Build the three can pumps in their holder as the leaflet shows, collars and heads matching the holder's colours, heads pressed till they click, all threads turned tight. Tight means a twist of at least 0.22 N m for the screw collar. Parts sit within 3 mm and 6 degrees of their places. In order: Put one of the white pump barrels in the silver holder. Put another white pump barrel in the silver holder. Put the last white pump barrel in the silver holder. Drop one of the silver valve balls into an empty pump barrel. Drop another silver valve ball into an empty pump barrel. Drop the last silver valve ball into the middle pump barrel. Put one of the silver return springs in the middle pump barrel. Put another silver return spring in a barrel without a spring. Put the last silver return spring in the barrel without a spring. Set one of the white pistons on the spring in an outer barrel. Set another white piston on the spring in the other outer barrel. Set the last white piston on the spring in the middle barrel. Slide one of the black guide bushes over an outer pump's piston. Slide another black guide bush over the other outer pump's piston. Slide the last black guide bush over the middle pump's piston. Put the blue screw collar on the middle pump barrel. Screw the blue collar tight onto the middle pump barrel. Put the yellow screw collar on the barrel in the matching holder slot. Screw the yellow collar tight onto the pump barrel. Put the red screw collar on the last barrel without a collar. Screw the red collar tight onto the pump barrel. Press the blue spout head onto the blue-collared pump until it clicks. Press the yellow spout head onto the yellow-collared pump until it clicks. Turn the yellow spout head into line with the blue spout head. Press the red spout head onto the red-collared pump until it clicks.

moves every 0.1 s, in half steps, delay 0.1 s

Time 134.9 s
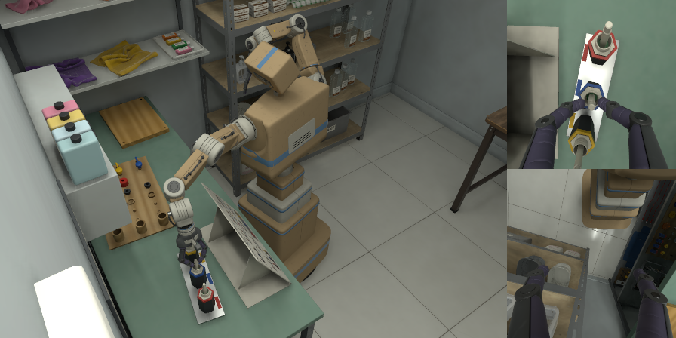C543 R498792725500600500431500427126t500426646i500574647e549722746 L443816472512598483418500443019t500518646i500482646e456742538

L502488501
L502472501
L498448512
L490422528499502502500
L476430552t500511500i500489500
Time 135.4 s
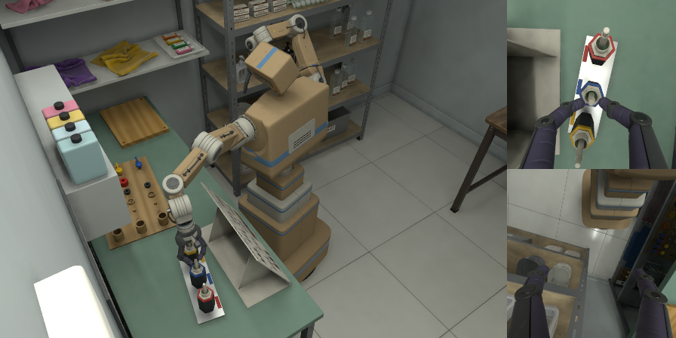C543 R498792725500600500431500427126t500426646i500574647e549723746 L443811472512598483418500443020t500519646i500482647e455739540

L459458580502504501500
L448494597503506500500i500491500
L448516599503506500500
L447526601503506500500
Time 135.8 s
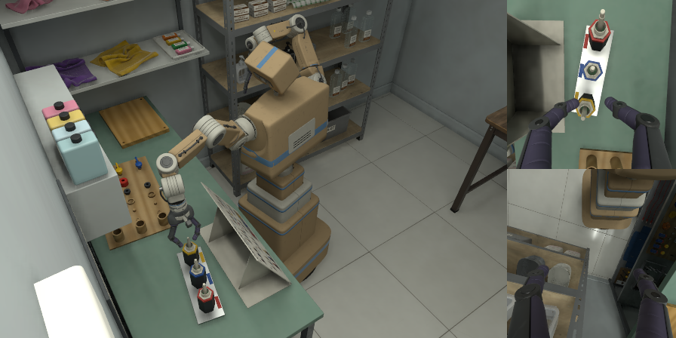C543 R498792725500600500431500427126t500426646i500574647e548722746 L435802487511598482416499445040t500529646i500472647e458728548

L447528601502506501500
L447526601502504501500
L448526602502504501500
L447526601502506501500
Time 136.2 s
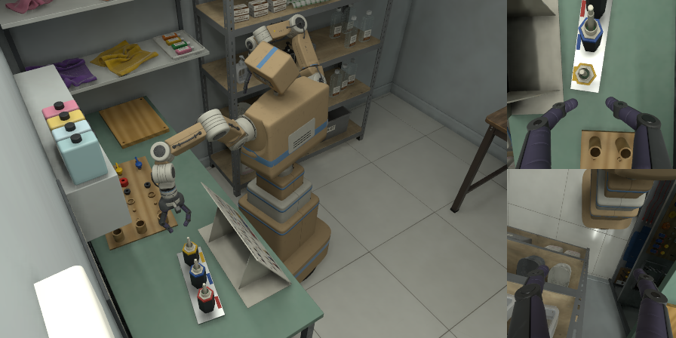C543 R498792725500600500431500427126t500426646i500574647e548722746 L423808507511598481414499449042t500530646i500471647e461724551

L448526599502506501500
L448528599503506500500
L448526599503506500500
L445526600
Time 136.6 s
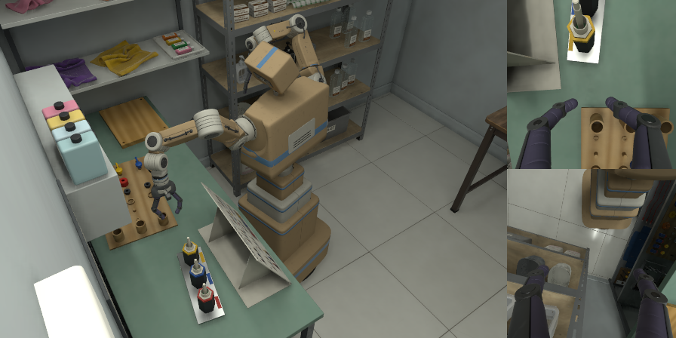C543 R498792725500600500431500427126t500426646i500574647e549722746 L412814528510598480412499452042t500530646i500471647e456725552

L446526598503504503500
L449526598502506501500
L448526599502506501500
L448526599502506501500
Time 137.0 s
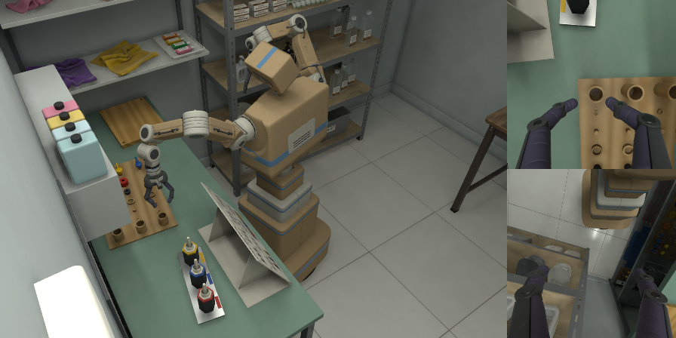C543 R498792725500600500431500427126t500426646i500574647e549722746 L400820549509598480410499455042t500530646i500471647e443728556

L448526599502506501500
L448526599502506501500
L446526598502506501500
L446526598502506501500
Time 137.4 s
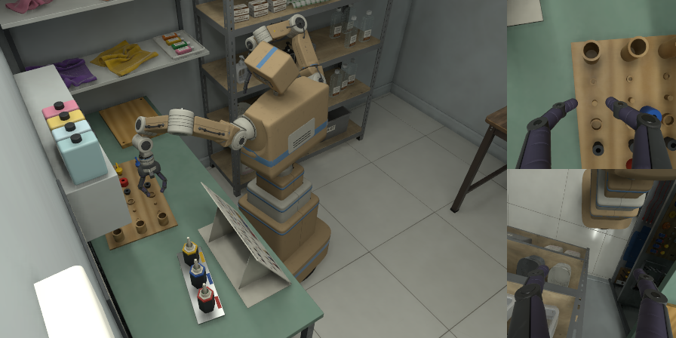C543 R498792725500600500431500427126t500426646i500574647e549722746 L388826570508598480409499459042t500530646i500471647e428732566

L446524598502506501500
L450524593
L456522583503504503500
L468522562503504503500
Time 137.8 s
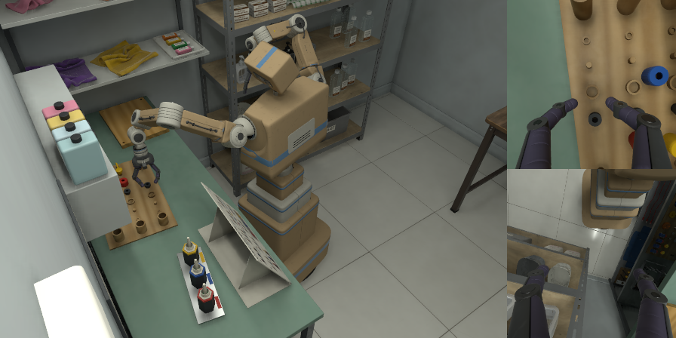C543 R498792725500600500431500427126t500426646i500574647e549722746 L377832590508597479407500462042t500530646i500471647e416736583

L482522532
L493516512502502501500
hold
L503498500
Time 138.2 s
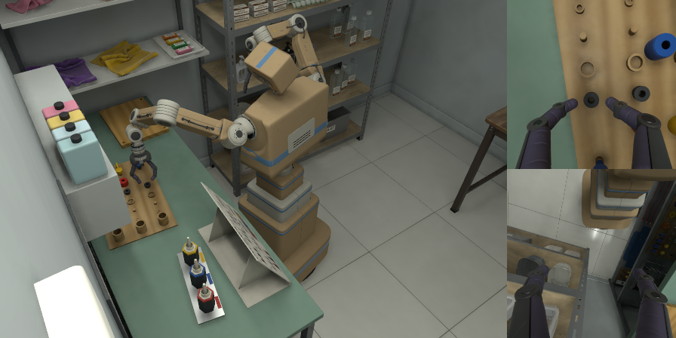C543 R498792725500600500431500427126t500426646i500574647e549722746 L372837599508598480407500464042t500530646i500471647e412740591

hold
hold
hold
L503504500
L502520501
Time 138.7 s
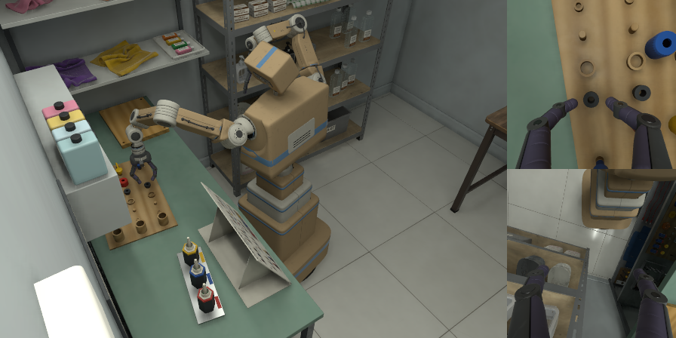C543 R498792725500600500431500427126t500426646i500574647e549722746 L372837599507598480407500464042t500530646i500471647e412740591

L503530503t500495500i500505500
L503528503
L504520501t500495500i500505500
Lt500495500i500505500
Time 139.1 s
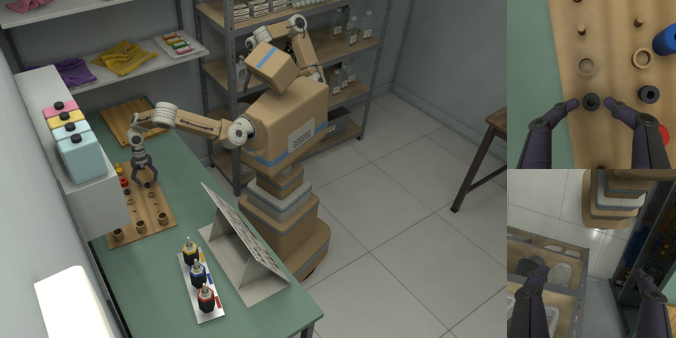C543 R498792725500600500431500427126t500426646i500574647e549722746 L372843599507598480407500464035t500526646i500474647e410744592

L503498500t500495500i500505500
Lt500495500i500505500
Lt500499500i500502500
Lt500494497i500510496
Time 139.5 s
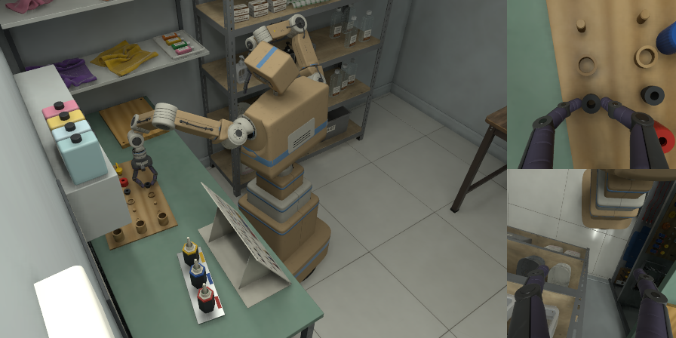C543 R498792725500600500431500427126t500426646i500574647e549722746 L372844599507598480407500464026t500521646i500478647e410744591

Lt500488495i500519492
L503488500t500484494i500524490
L505472497
L514458480502494501500t500484494
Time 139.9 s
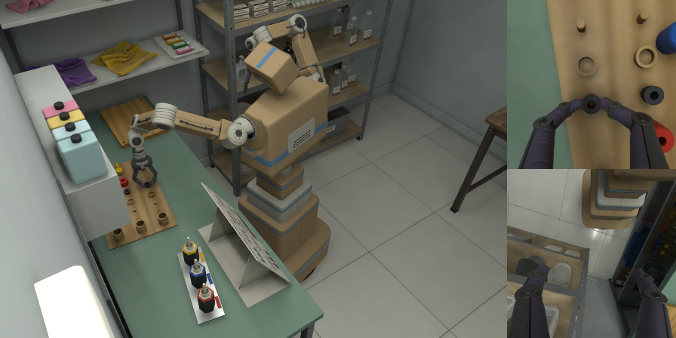C543 R498792725500600500431500427126t500426646i500574647e549722746 L372844599507598480407500464023t500520645i500480646e410744591

L528448456502486501500
L542448429502478501500
L552456413502474501500
L558464406503472500500
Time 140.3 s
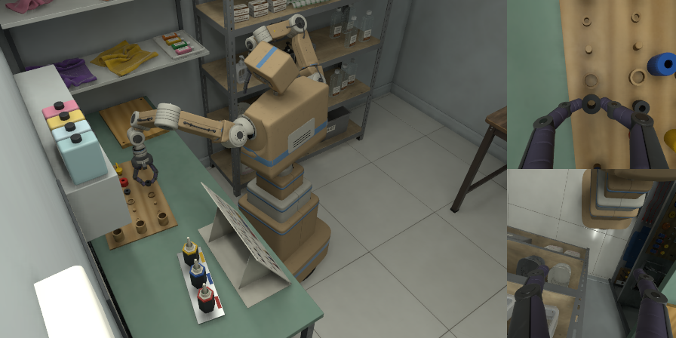C543 R498792725500600500431500427126t500426646i500574647e549722746 L377835591508598482410499456023t500520645i500480646e416738581

L560464404501470498500
L560464404500470500500
L561464405498470499500
L561464403498470499500
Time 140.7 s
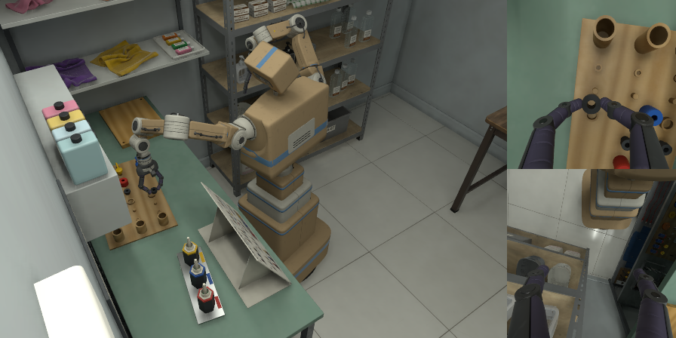C543 R498792725500600500431500427126t500426646i500574647e549722746 L388828572510599486421500439023t500520645i500480646e427737562

L559464404498470499500
L559464404498470499500
L561464403498470499500
L559464404498470499500
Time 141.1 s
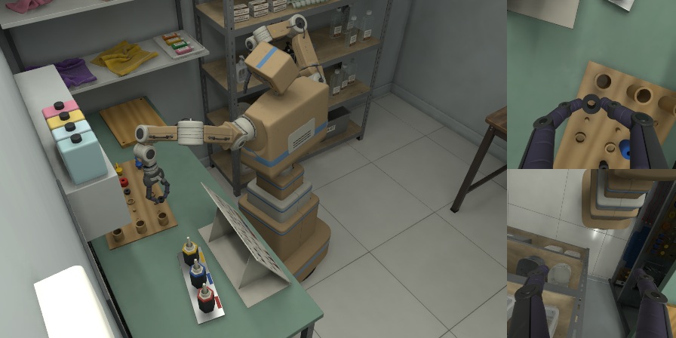C543 R498792725500600500431500427126t500426646i500574647e549722746 L398822555512599489433500425023t500520645i500480646e442734551

L557464407498470499500
L557464407500470497500
L558466406500470497500
L557466404498470499500
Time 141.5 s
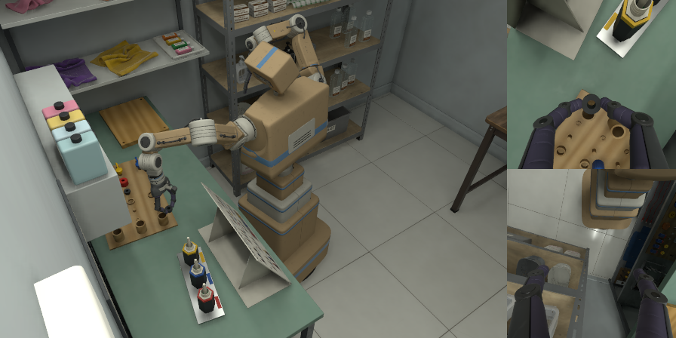C543 R498792725500600500431500427126t500426646i500574647e549722746 L412814533516599493453501412023t500520645i500480646e453731548

L557466407497472497500
L557464407497472497500
L557464407497472497500
L552468413497474497500
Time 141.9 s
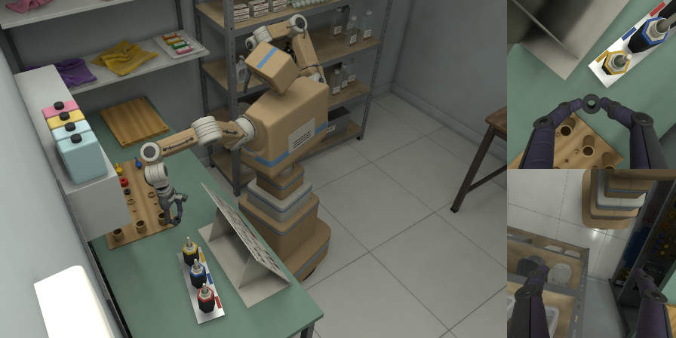C543 R498792725500600500431500427126t500426646i500574647e549722746 L423808513518598497473502404023t500520645i500480646e454730548

L547474422498476496500
L534486442497482497500
L521502468497490497500
L511510486
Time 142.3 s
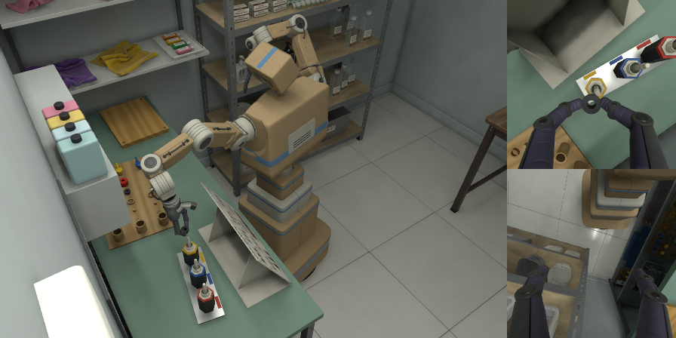C543 R498792725500600500431500427126t500426646i500574647e549723746 L432803498520598499490502401023t500520645i500480646e446734548

hold
hold
hold
hold
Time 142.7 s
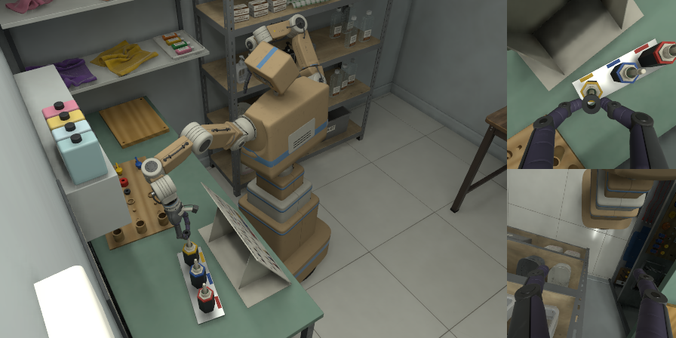C543 R498792725500600500431500427126t500426646i500574647e549722746 L433805496521598499491501400023t500520645i500480646e445736547

hold
L504500501
L507506503497500500500
L509516502
L507528501
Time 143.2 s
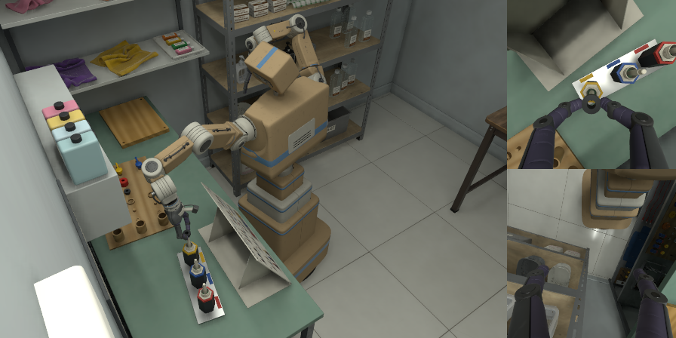C543 R498792725500600500431500427126t500426646i500574647e549722746 L434806496521598498491500400023t500520645i500480646e447735546

L503540500
L502546501
L502544501
L503536500
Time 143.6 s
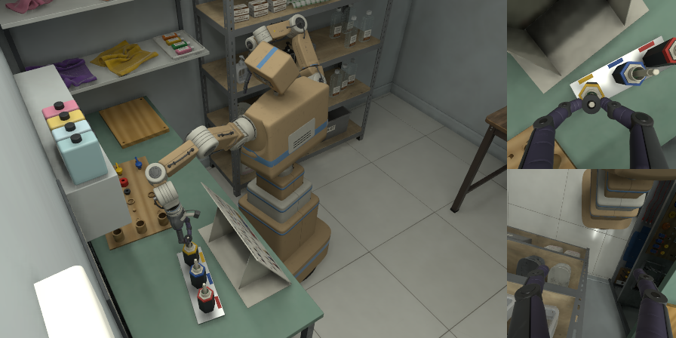C543 R498792725500600500431500427126t500426646i500574647e549722746 L434814496521598498491500400023t500520645i500480646e451738543

L503526500
L503518500
L503510500
hold
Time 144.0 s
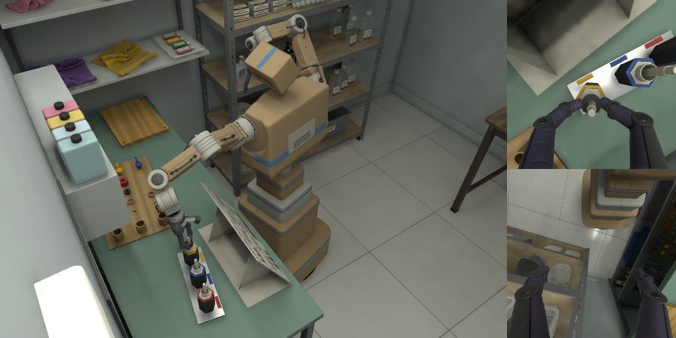C543 R498792725500600500431500427126t500426646i500574647e549722746 L434820496521598498491500400023t500520645i500480646e453741540

hold
hold
Lt500492497i500512496
Lt500500501i500501500
Lt500502500i500498500e496494505
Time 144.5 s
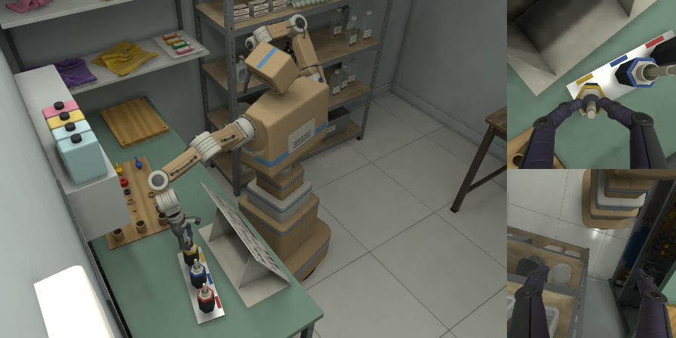C543 R498792725500600500431500427126t500426646i500574647e549722746 L434821496521598498491500400024t500520646i500480646e453741540

L502494501t500504500i500496500
L501480506502502501500t500505499i500494500e491482514
L492466509502508504500t500502500i500498500e492472519
L470472527504528508500t500505500i500495500
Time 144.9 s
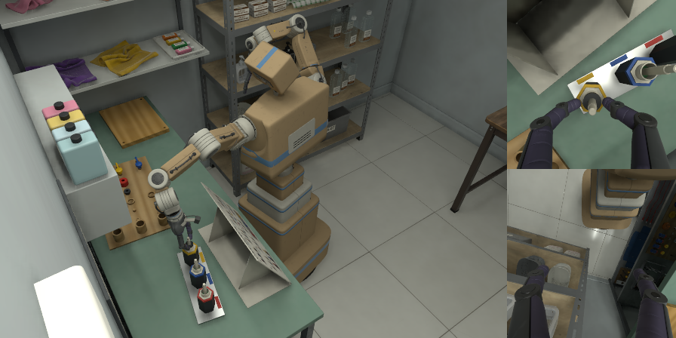C543 R498792725500600500431500427126t500426646i500574647e549722746 L434819496520598498490500400034t500526646i500475646e453739542

L443488549507550513500
L419502568509570518500
L407510577508580522500
L402514583505586522500
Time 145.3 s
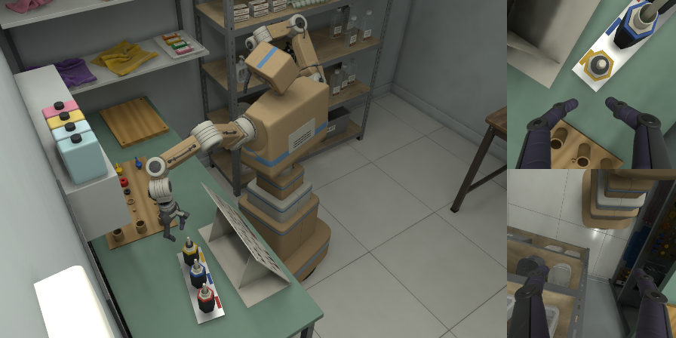C543 R498792725500600500431500427126t500426646i500574647e549722746 L420817507510599497453502412041t500530646i500472646e455733545

L399516583502588523500
L398516585497588523500
L401516582494584523500
L399516583491586524500
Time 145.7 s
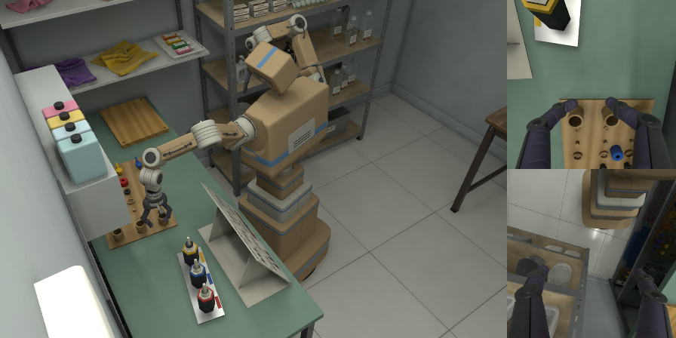C543 R498792725500600500431500427126t500426646i500574647e548722746 L398821524493600495411491456042t500530646i500471646e455732546

L399516583487586523500
L401516582482584522500
L402516583480584522500
L399516583474584523500
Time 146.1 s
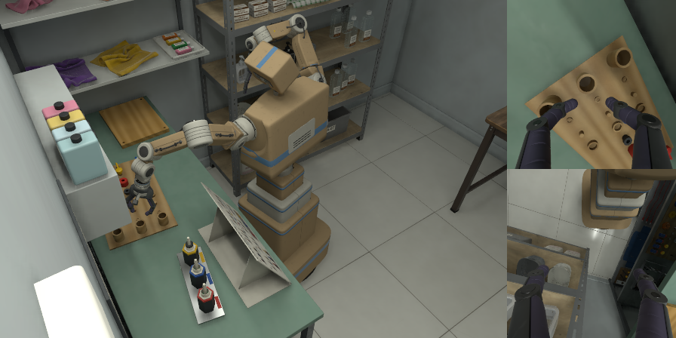C543 R498792725500600500431500427126t500426646i500574647e549722746 L376825542475597495404476517042t500530646i500471646e447733548

L401516582471582523500
L401518582467578522500
L401518582464578522500
L400516579461576520500
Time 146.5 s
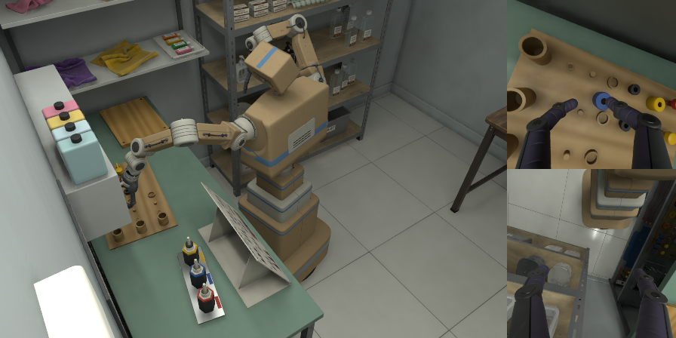C543 R498792725500600500431500427126t500426646i500574647e549722746 L355829559459591494435475572042t500530646i500471646e434736555

L404516577460572521500
L415514567462562518500
L432514553469550516500
L459516531480532512500
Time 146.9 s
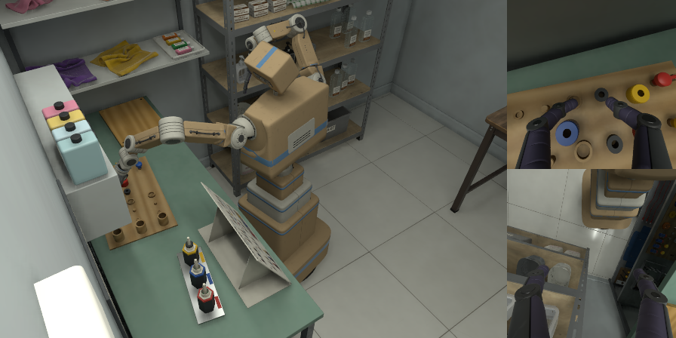C543 R498792725500600500431500427126t500426646i500574647e549722746 L335833575445584494479494598042t500530646i500471646e420742566

L484518513489514507500
L496512502
hold
hold
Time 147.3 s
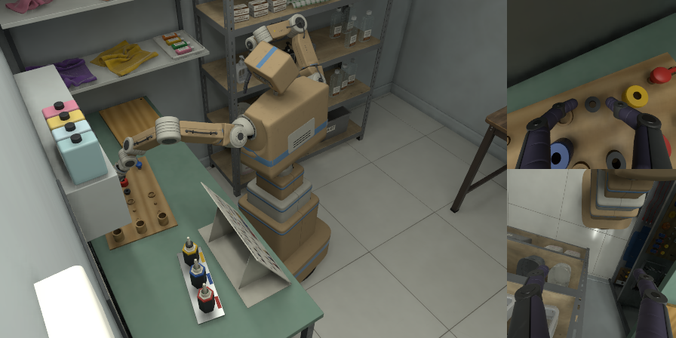C543 R498792725500600500431500427126t500426646i500574647e549722746 L331837578442581493489500599042t500530646i500471646e416745571

hold
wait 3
L503504500502502501500
L502520501
L502532501t500495500i500504500
